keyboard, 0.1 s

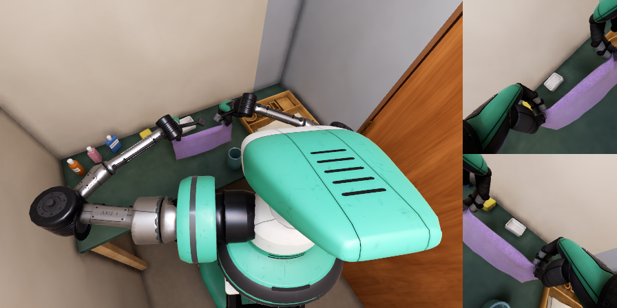R 12 756 618, 0 100 1, -50 0 87, 1, tips 16 41 123, 24 57 125, 6 57 125, -10 43 56, -22 42 51. L -173 756 538, 1 100 0, 30 0 -95, 1, tips 16 -42 122, 24 -59 125, 6 -57 124, -10 -43 56, -22 -42 51. Base. Camera 940, 4 85 53, 100 -4 0

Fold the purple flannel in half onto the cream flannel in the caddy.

R> d19 r3 w14 x1 L> d20 r3 w14 x1
